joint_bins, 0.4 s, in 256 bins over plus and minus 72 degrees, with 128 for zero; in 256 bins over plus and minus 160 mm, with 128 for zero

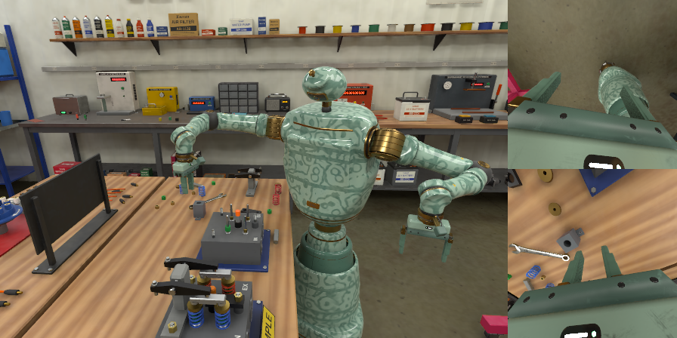R joints 112 65 -104 98 -118 104 -109, 496 -382 159, 0 1 -100, 95 32 0, 33. L joints 127 126 -128 142 106 -114 75, 223 433 60, 0 0 -100, 29 -96 0, 110. Torso joints 276. Base. Camera 1199 555 661, -72 -60 -35, -64 77 -1

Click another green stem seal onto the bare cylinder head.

123 144 128 117 126 123 131 83 128 128 128 128 128 128 128 255 128 128 128 128
